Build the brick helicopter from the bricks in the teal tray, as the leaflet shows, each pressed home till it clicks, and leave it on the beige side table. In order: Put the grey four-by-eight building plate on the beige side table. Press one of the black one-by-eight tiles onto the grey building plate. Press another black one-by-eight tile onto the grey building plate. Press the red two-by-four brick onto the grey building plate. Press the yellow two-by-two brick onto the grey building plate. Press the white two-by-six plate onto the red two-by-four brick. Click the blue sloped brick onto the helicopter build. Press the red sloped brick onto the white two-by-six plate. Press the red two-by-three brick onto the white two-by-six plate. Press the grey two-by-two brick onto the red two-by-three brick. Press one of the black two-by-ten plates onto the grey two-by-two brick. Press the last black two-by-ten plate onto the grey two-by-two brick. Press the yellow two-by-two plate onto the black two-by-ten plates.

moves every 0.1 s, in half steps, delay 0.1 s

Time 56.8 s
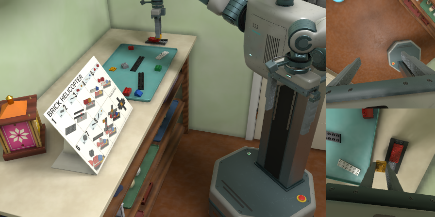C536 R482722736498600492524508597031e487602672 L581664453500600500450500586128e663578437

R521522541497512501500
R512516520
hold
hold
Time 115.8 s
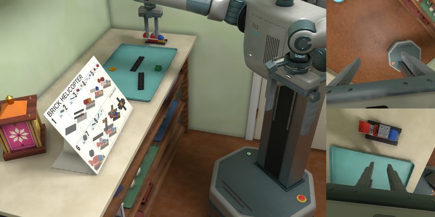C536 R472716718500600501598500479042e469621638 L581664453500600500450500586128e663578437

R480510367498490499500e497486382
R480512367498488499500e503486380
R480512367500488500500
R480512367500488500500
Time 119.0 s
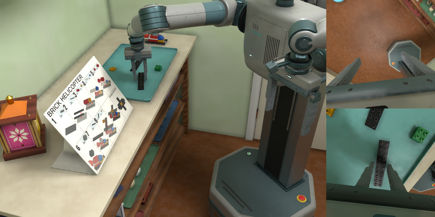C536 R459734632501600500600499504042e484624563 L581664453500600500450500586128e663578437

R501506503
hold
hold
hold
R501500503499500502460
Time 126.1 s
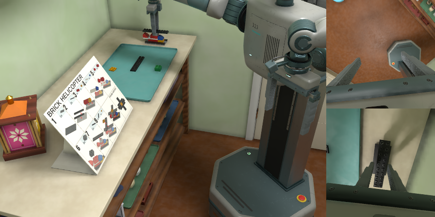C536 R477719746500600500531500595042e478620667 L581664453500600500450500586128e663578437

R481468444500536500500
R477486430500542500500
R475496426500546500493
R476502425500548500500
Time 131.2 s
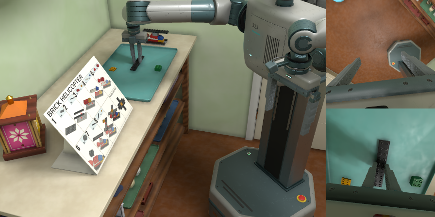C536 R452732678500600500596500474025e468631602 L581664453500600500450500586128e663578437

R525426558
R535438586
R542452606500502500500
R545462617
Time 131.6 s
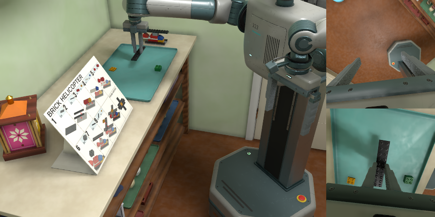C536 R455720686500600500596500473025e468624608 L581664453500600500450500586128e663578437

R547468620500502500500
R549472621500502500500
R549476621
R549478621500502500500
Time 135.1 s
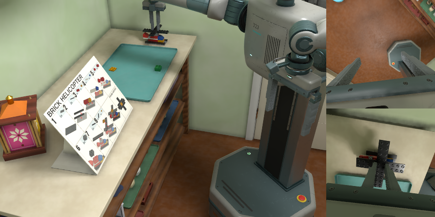C536 R477716746500600501595501469025e476627665 L581664453500600500450500586128e662578437

hold
R503496499
hold
hold
hold
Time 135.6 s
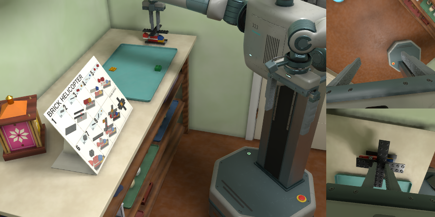C536 R477716746500600500595500469025e476627664 L581664453500600500450500586128e663578437

R503496499500500500511
hold
hold
hold
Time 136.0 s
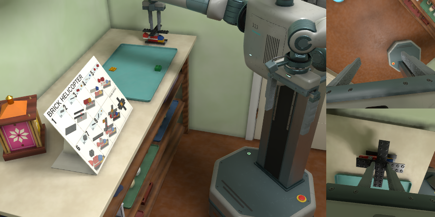C536 R477716746500600500595500469036e476627664 L581664453500600500450500586128e663578437

R499494497
R490480485
R479466468
R458468440500502500500
R440478414
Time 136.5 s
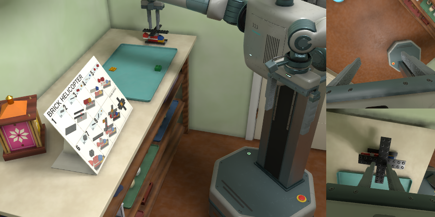C536 R475714744500600500595500469036e475626662 L581664453500600500450500586128e663578437

R427492397500504500500
R422500390500504500506
R420506389499504502500
R421508387497504501500
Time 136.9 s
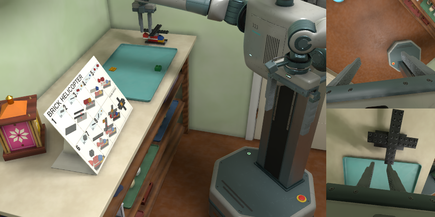C536 R462712726500600501594500467042e470624646 L581664453500600500450500586128e662578437

R421512387497504501500
R421514387498506499500
R420518389
R420520389500504500500
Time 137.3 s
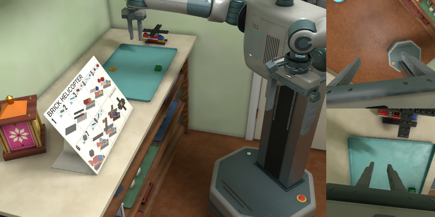C536 R449714707500600500593500465042e467625630 L581664453500600500450500586128e663578437

R420522389500504500500
R422526390499504502500
R422528390499504502500
R421528392499504502500
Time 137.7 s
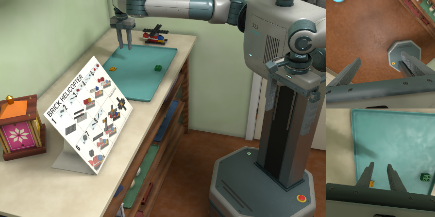C536 R435718688500600500593500462042e466628614 L581664453500600500450500586128e663578437

R425528396500504500500
R432530405500504500500
R448534425
R463536447499502502500
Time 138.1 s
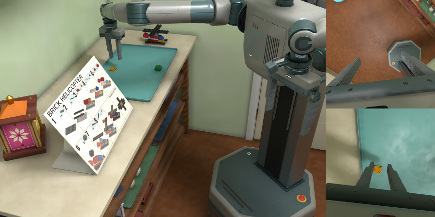C536 R422724671501600501592500460042e467633603 L581664453500600500450500586128e663578437

R480526470
hold
R497504496
hold
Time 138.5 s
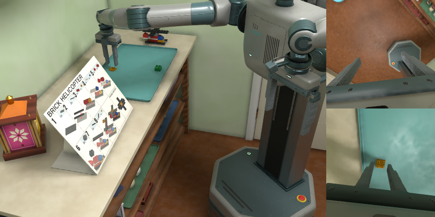C536 R419728665500600500591500459042e467637600 L581664453500600500450500586128e663578437

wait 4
R501498503
hold
hold
hold
R502510501
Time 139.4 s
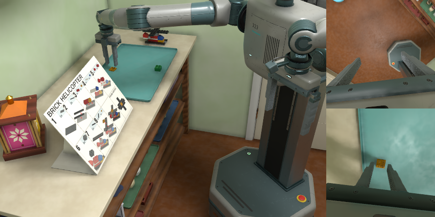C536 R418728666500600500591500460042e467637600 L581664453500600500450500586128e663578437

R503524502
R503534502e497516510
R503536502e497518510
R502526501e497518505
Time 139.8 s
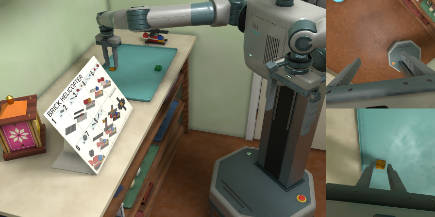C536 R419732666500600500591500460042e467639601 L581664453500600500450500586128e663578437

R502516501e499514502 Le494498499
hold
hold
hold
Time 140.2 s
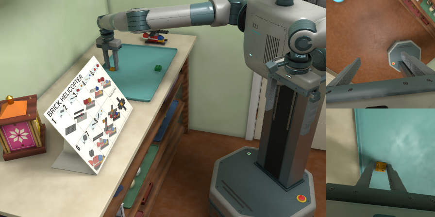C536 R419736666500600500591500459042e467641602 L581664453500600500450500586128e663578437

hold
hold
R503498499500500500460
R501498498500500500460
R502498501500500500469
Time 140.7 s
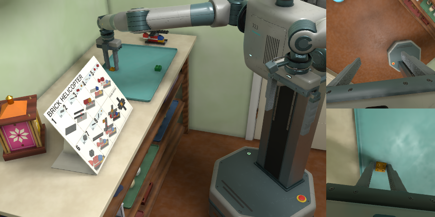C536 R419735666500600500591500459031e467641602 L581664453500600500450500586128e663578437

R502498501
R503484502
R503458504
R514438517
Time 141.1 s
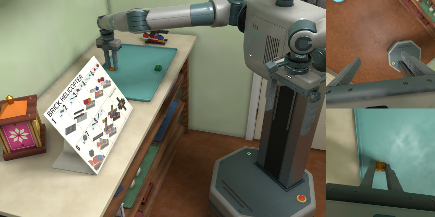C536 R419735666500600500591500459031e467641601 L581664453500600500450500586128e663578437

R530430540
R551438565498498499500
R566450587
R573462598500496500500
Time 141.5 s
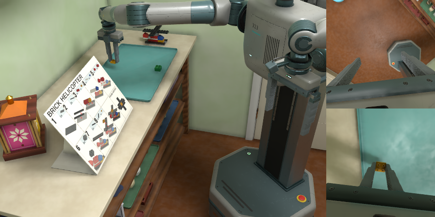C536 R422725671500600500592500460031e467634603 L581664453500600500450500586128e663578437

R579468604500496500500
R579468604500496500500
R581470605501496498500
R580470607501496498500
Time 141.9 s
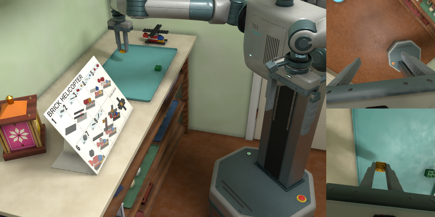C536 R433719686500600500592500462031e467628613 L581664453500600500450500586128e663578437

R580472607500496500500
R582474608500496500500
R583478606500496500500
R583480606
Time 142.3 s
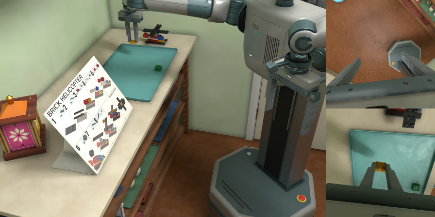C536 R448714706500600499593500464031e467625627 L581664453500600500450500586128e663578437

R582482608502496501500
R580484607
R582486608500496500500
R579488604501496498500
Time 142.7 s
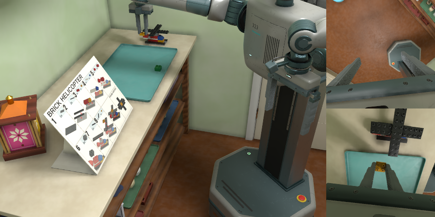C536 R461711725500600500594500466031e470623643 L581664453500600500450500586128e663578437

R576492597
R564504582502496501500
R548518561
R531522538
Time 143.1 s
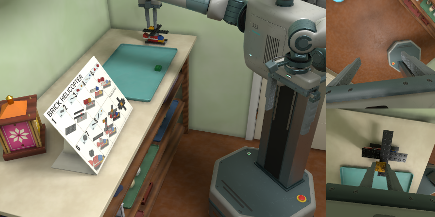C536 R474710741500600499595500468031e474624660 L581664453500600500450500586128e663578437

R515516518
hold
hold
hold
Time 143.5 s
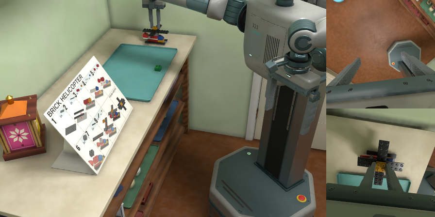C536 R477714746500600500595500469031e476626664 L581664453500600500450500586128e663578437

hold
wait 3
R504496497
hold
hold
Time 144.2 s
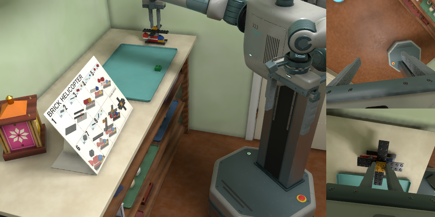C536 R477714746500600500595500469031e476626664 L581664453500600500450500586128e663578437

hold
R502500501
hold
R502502501
R502504501
R502506501
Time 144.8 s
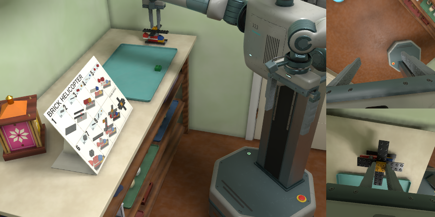C536 R477714746500600500595500469031e476626664 L581664453500600500450500586128e663578437

R503510499
R503520499
R503530499
R503530499
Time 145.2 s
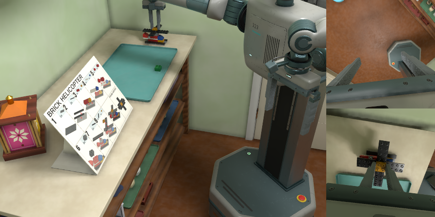C536 R477715747500600500595500469031e476626665 L581664453500600500450500586128e663578437

R503524499
R503510499
R503494499
R503492499
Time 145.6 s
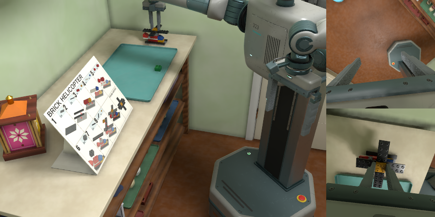C536 R477717746499600501595501469032e476627665 L581664453500600500450500586128e663578437

hold
R503492499
hold
hold
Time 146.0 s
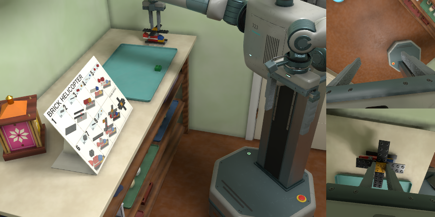C536 R477716747500600500595500469031e476627665 L581664453500600500450500586128e663578437

hold
R503496499500500500511
hold
R503496499
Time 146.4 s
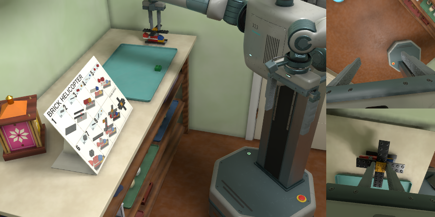C536 R477716746500600500595500469036e476627665 L581664453500600500450500586128e663578437

hold
hold
R503478499
R503452499
R499420493
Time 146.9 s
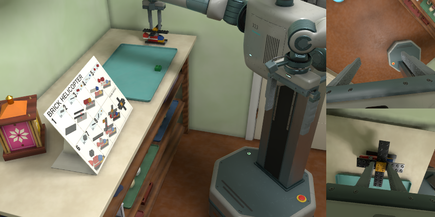C536 R477715746500600500595500469042e476626665 L581664453500600500450500586128e663578437

R497398485
R488394464
R480404441
R473424416
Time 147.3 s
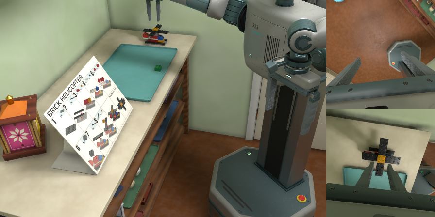C536 R476699743500600500595500469042e476619661 L581664453500600500450500586128e663578437

R468444402500500500528
R470460406
R476472420
R485484448
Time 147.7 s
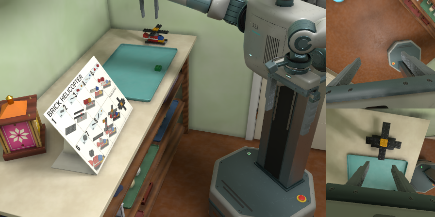C536 R470689728500600501595501469070e472613645 L581664453500600500450500586128e663578437

hold
hold
hold
hold
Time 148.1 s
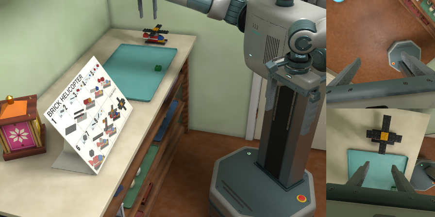C536 R469688723500600501595500469070e471612639 L581664453500600500450500586128e663578437

hold
hold
hold
hold
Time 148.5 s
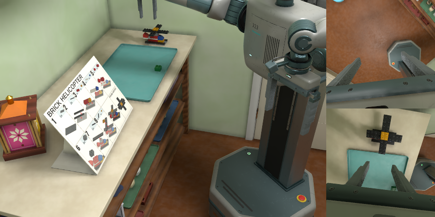C536 R469688723500600500595500469070e471612639 L581664453500600500450500586128e663578437

hold
hold
hold
hold
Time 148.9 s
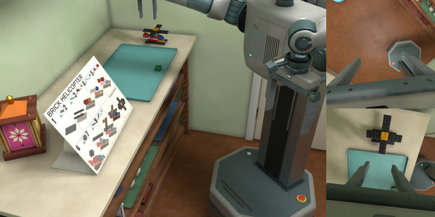C536 R469688723500600500595500469070e471612639 L581664453500600500450500586128e663578437

done
